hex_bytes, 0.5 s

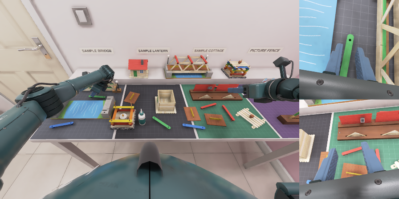R 374 307 357, -16 64 75, 98 0 20, 44. L -355 471 510, -63 77 6, 9 -1 100, 24. Base. Head 0 46. Camera 513, 0 72 69, 100 0 0

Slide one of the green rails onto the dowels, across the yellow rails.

80080080080080080098D79B7F98F0800800800C7D800800800800800
